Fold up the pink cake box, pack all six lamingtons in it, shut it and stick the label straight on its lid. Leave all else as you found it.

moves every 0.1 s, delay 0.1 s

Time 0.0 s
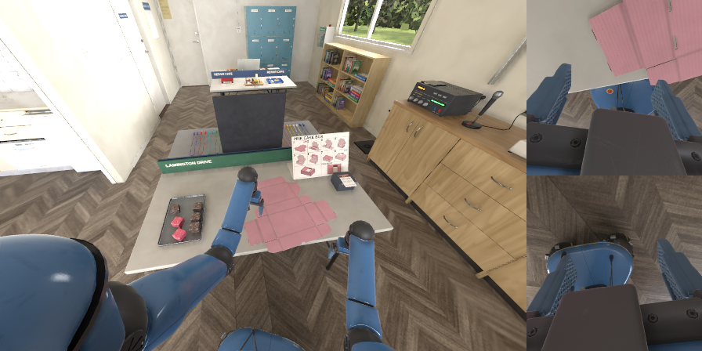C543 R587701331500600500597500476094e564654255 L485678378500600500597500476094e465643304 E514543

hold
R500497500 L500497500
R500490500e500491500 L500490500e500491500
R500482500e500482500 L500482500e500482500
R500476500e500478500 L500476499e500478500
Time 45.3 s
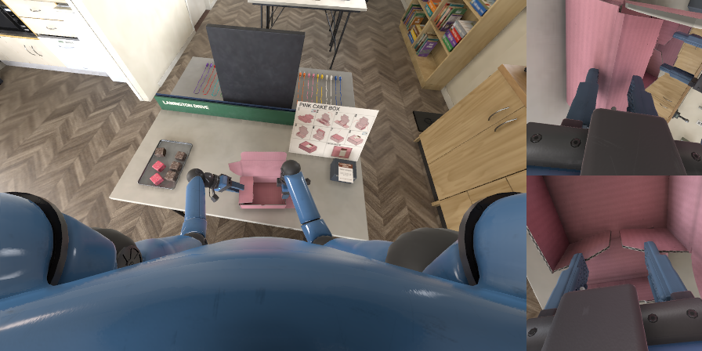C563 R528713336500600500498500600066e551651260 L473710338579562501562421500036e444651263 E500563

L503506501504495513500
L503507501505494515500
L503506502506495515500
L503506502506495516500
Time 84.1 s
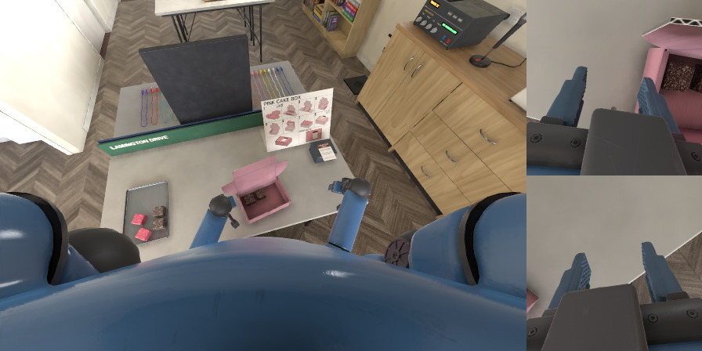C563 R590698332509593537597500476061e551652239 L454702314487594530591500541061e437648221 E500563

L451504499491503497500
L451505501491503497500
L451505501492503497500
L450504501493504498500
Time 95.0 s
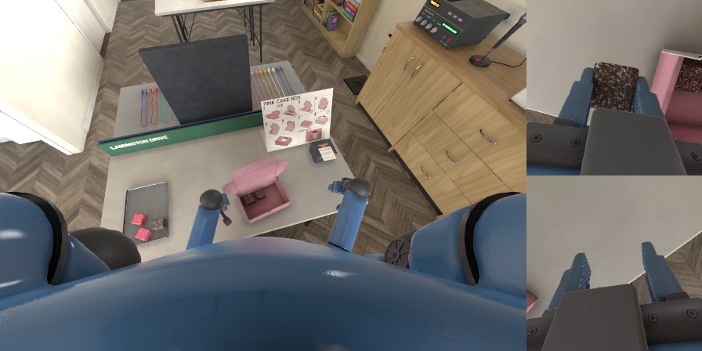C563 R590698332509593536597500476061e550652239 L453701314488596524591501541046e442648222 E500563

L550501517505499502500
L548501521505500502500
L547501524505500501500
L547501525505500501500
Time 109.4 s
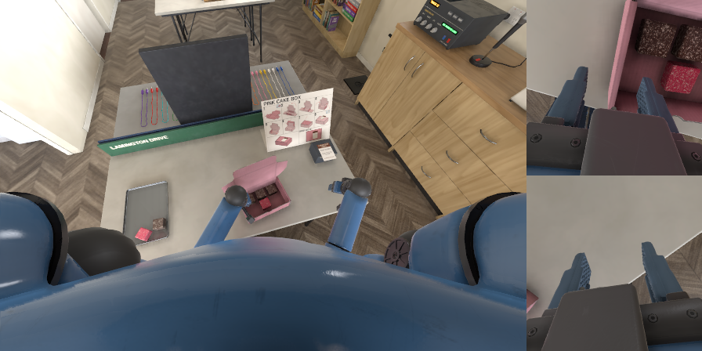C563 R590698332509593536597500476061e551652239 L471703311495599512591500542062e439651234 E500563

L452499486493503498500
L451501488493505498500
L450502489493507498500
L450502490492508498500
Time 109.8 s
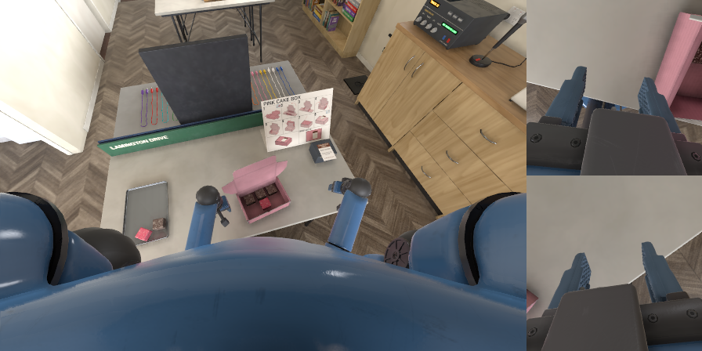C563 R590698332509593537597500476061e550652239 L450703305500600502593500537062e444649225 E500563

L451502492492509498500
L450503492492509499500
L449503491492510499500
L449503490494510499500
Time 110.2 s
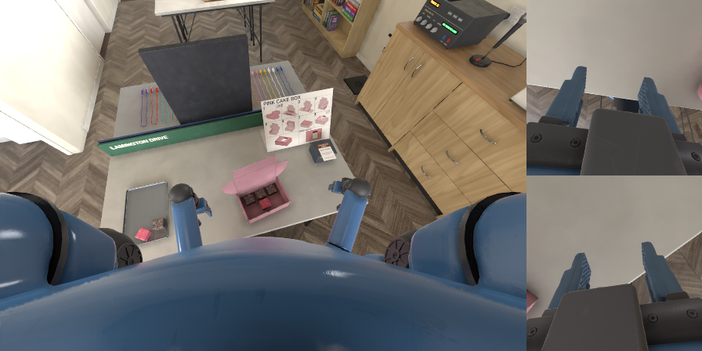C563 R590698332509593536597500476061e550652239 L428704301503599490597499524062e452650230 E500563

L449503490496510500500
L449503489498510501500
L449503488500510502500
L450503487502510502500
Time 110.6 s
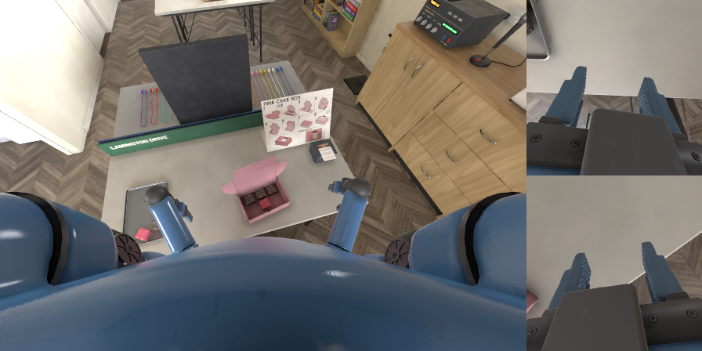C563 R590698332509593536597500476061e550652239 L406706296502599485600499509062e452652239 E500563

L450504486505510501500
L451504485508511501500
L451504484509511501500
L452504483511511500500
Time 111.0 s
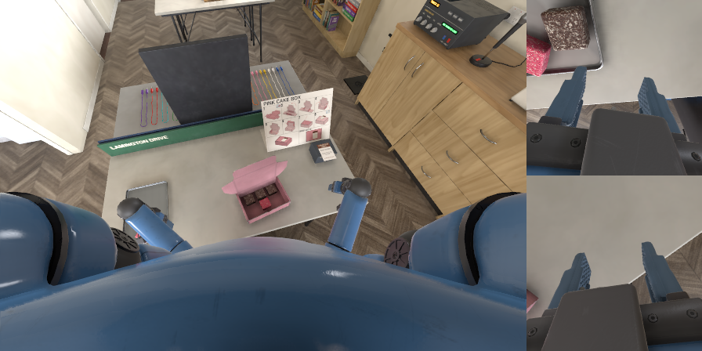C563 R590698332509593536597500476061e550652239 L385707289500600495600499493062e450652245 E500563

L453503483513511499500
L453503483512511499500
L454503483511510499500
L459502486509509499500
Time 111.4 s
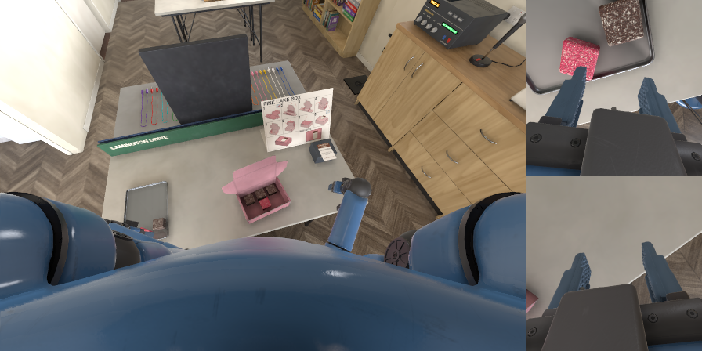C563 R590698332509593536597500476061e550652239 L364709282504599513597500477062e440652250 E500563

L467502489506507499500
L481501494503504500500
hold
hold
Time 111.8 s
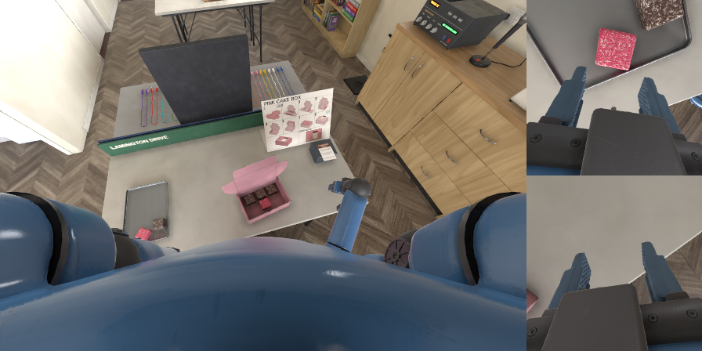C563 R591698332509593536597500476061e551652239 L353710278506598521595500469062e428650251 E500563

L501499500
hold
hold
L503512509
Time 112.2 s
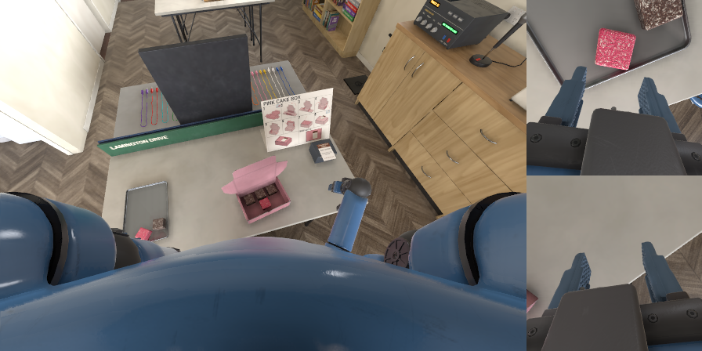C563 R590698332509593536597500476061e550652239 L352710278506598520595501469062e427650251 E500563

L506523518500501500500
L506529517
L504529512500500500500
L503524507
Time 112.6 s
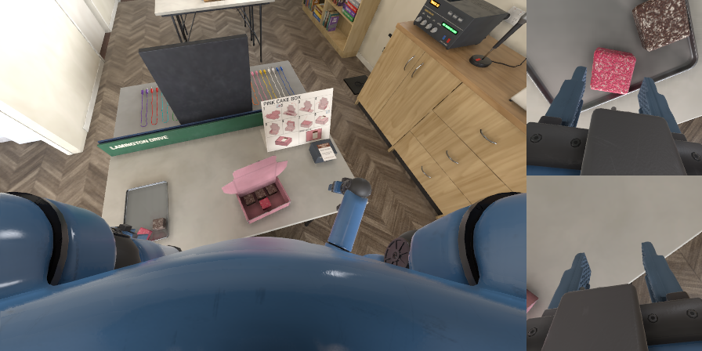C563 R590698332509593536597500476061e550652239 L354720284506598520595500468062e427650252 E500563

L502517504
L501509501
hold
hold
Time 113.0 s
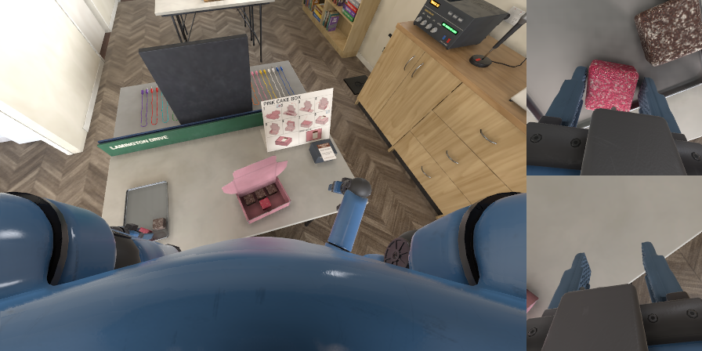C563 R590698332509593536597500476061e551652239 L355727286506598520595500468062e426650253 E500563

L500499500500500500484
hold
hold
hold
L500499500500500500497
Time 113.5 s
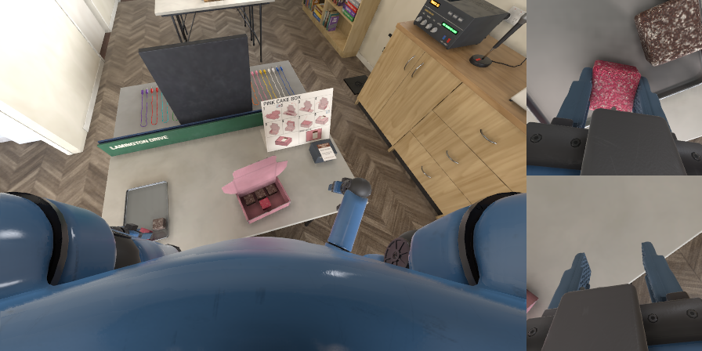C563 R590698332509593536597500476061e550652239 L355726285506598520595500468048e426650253 E500563

L500493500
L500486500
L500475500
L501468499
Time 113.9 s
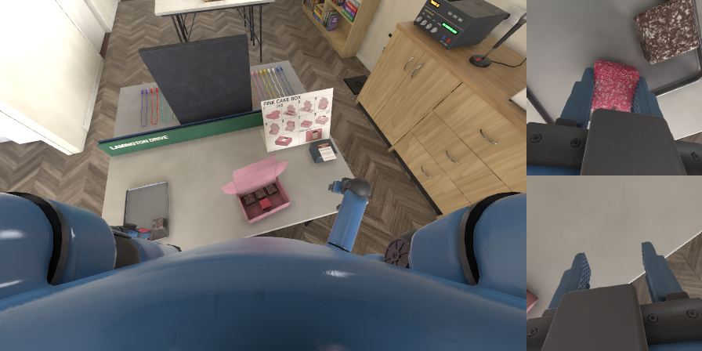C563 R590698332509593536597500476061e551652239 L355723286506598520595501468044e427650253 E500563

L500478499
L500493500500500500503
hold
hold
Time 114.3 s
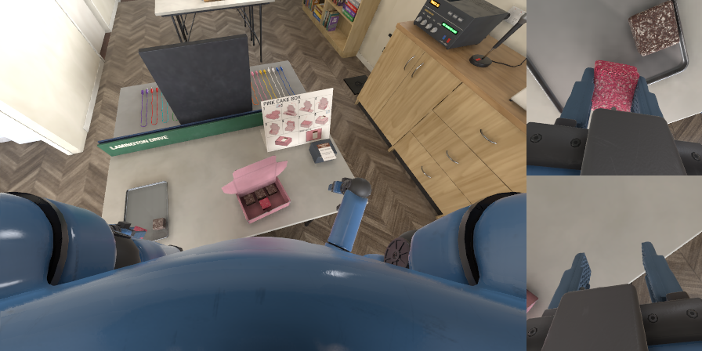C563 R590698332509593536597500476061e550652239 L355714285506598520595501468044e428650253 E500563

hold
L500500500500500500497
hold
L500499500
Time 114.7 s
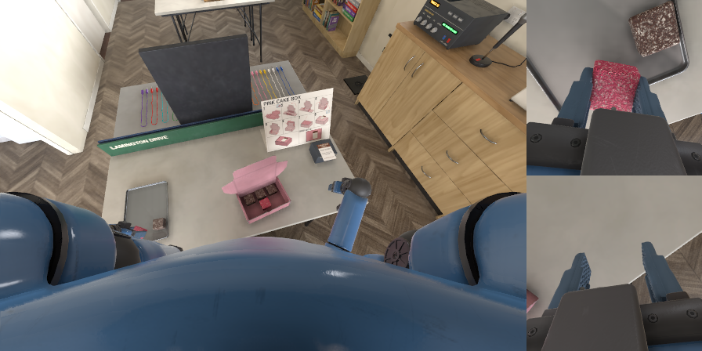C563 R590698332509593536597500476061e551652239 L355715285506598520595501468047e428650252 E500563

L500499500500500500496
hold
L501498500
L510486503497498501500
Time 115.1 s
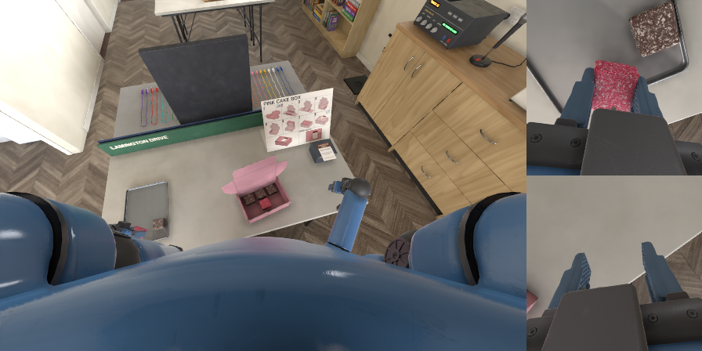C563 R590698332509593536597500476061e550652239 L355714285506598520595501468043e428650252 E500563

L522475507494495501500
L535479511492492502503
L544490514491491502500
L548496515490490502500
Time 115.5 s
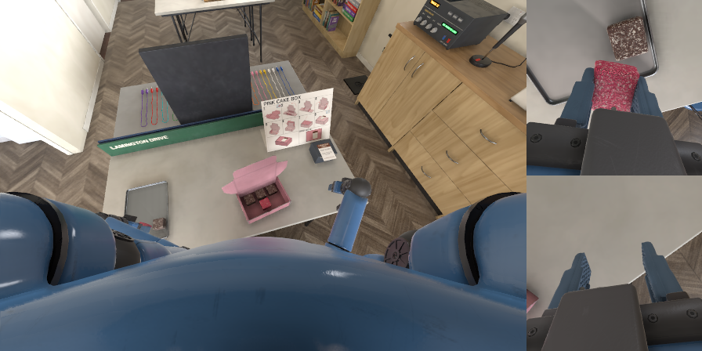C563 R590698332509593536597500476061e551652239 L367706289502599511597500477043e437652251 E500563

L548497514490489501500
L547498514491489501497
L547498514493489500500
L548497513495489499500
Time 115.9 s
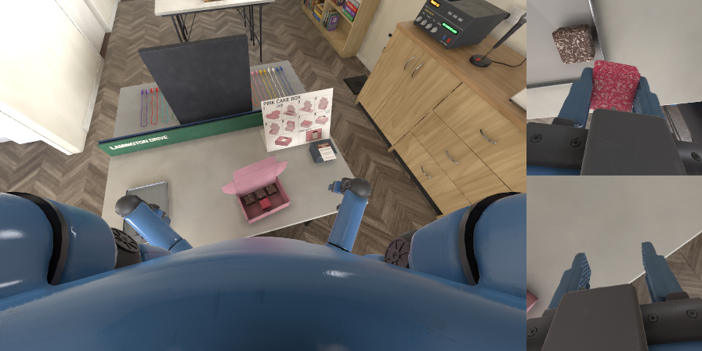C563 R590698332509593536597500476061e550652239 L388705296499600496600501493047e448652246 E500563

L549497512496490499496
L550497511498490499500
L550497510500489499500
L550498508502489499500
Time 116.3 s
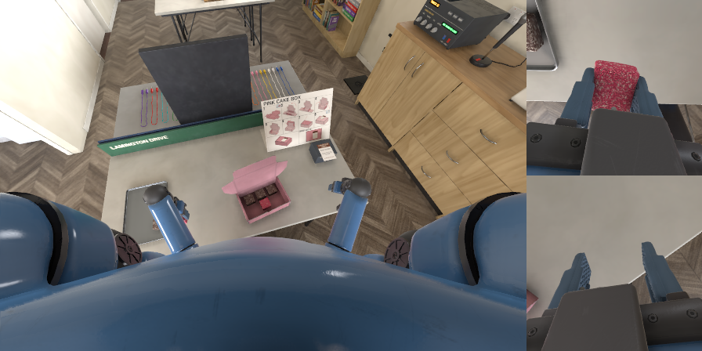C563 R590698332509593536597500476061e550652239 L407704300499600491600501507043e452652239 E500563

L551498507504490500500
L551498506506490500503
L551498505507490500500
L551498504508490501500
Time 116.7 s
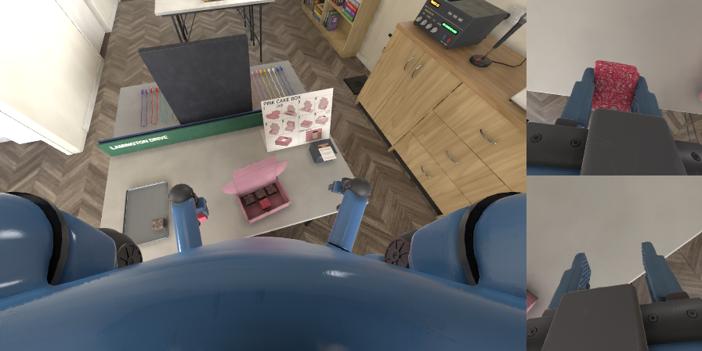C563 R590698332509593536597500476061e550652239 L432703303499600497597502525043e452650229 E500563

L550498504508491501500
L550498506508492501497
L551499507508492502500
L550500510508494502500
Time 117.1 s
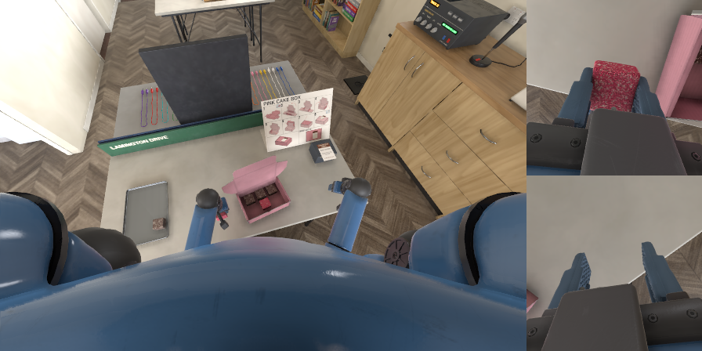C563 R590698332509593536597500476061e550652239 L454702305495599509592502538046e443648222 E500563

L549501513507497501509
L549503516505499501500
L548506518504500501500
L542516518
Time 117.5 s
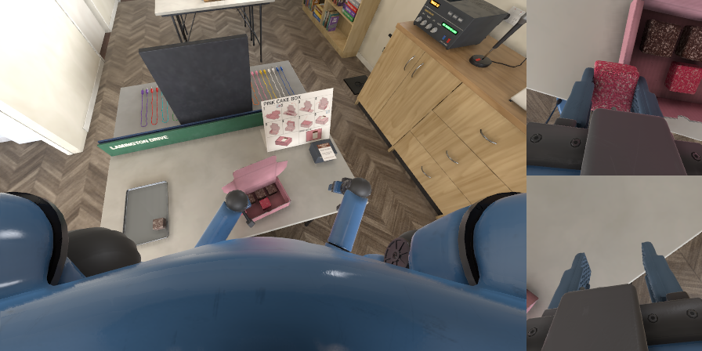C563 R590698332509593536597500476061e551652239 L476703311491598518591501542045e437650231 E500563

L535527515
L521535510
L509539505
L502532501
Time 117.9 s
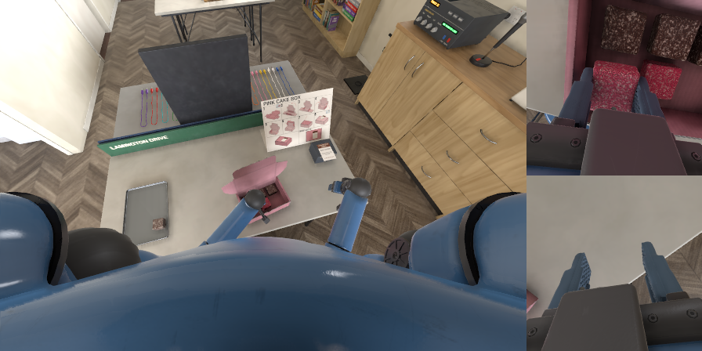C563 R590698332509593536597500476061e550652239 L487713316490598519591501542046e443652243 E500563

L500521500
L500515500
L500512500500500500508
L500507500
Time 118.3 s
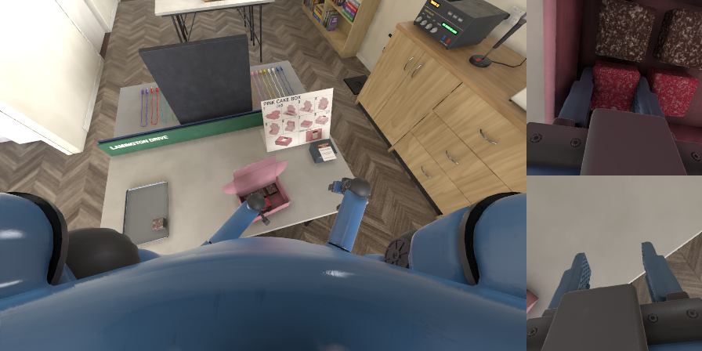C563 R590698332509593536597500476061e551652239 L488725316491598519591501542046e444652244 E500563

hold
hold
hold
hold
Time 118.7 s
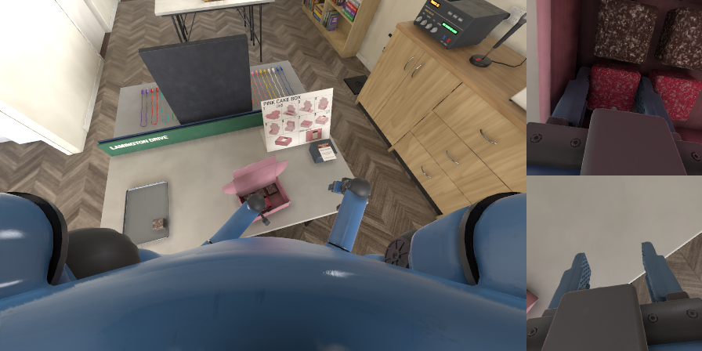C563 R590698332509593536597500476061e550652239 L488726316491598519591501542054e444652245 E500563

L500478500
L498457499
L492453495
L483459491500500500504
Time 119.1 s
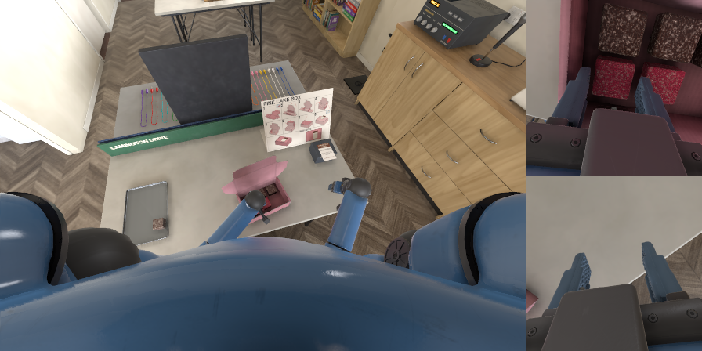C563 R590698332509593536597500476061e550652239 L487714316491598519591500542054e443652243 E500563

L470471487499500500500
L459484483498500500507
L454493483497500499500
L452496485496500498500
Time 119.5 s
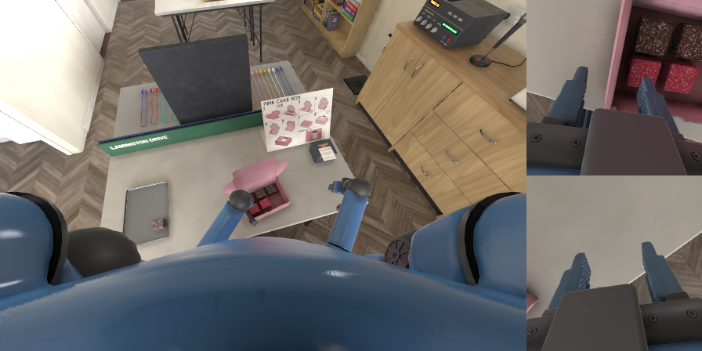C563 R590698332509593536597500476061e550652239 L476704311492598518591500542059e437651233 E500563

L452499487494500498500
L452501490493501498500
L452502493493502497500
L451503495493503497500
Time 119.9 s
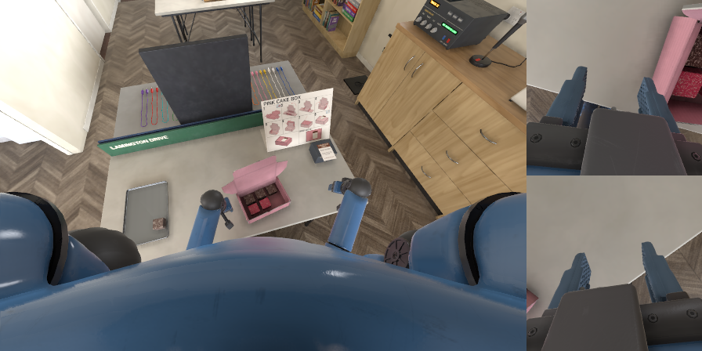C563 R590698332509593537597500476061e550652239 L452703305497600508591500541061e441648222 E500563

L450503497492503498500
L450503497492503498500
L450504496493503498500
L450504495494503499500
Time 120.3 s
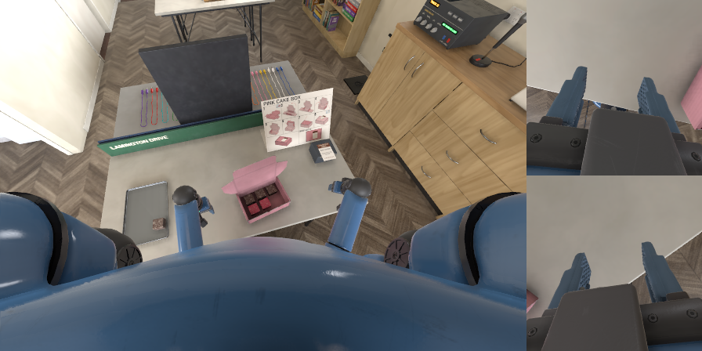C563 R590698332509593536597500476061e550652239 L430705303502600497593499537061e452650227 E500563

L450504494495503499500
L450504493497504500500
L450504492499504501500
L450504491501503502500
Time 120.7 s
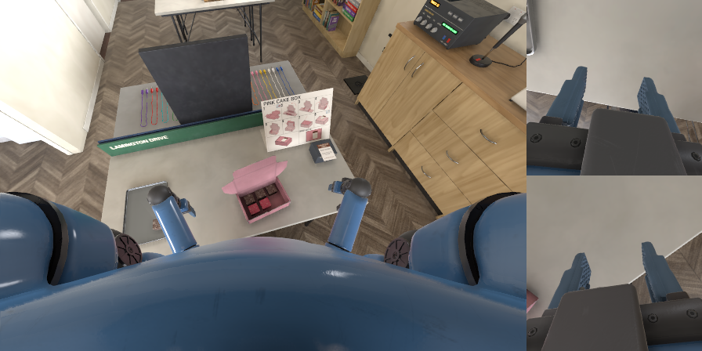C563 R590698332509593536597500476061e550652239 L409706300503600492595499532061e452652238 E500563

L450504489505503503500
L452504487508504503500
L456504486512504504500
L460504485514504505500
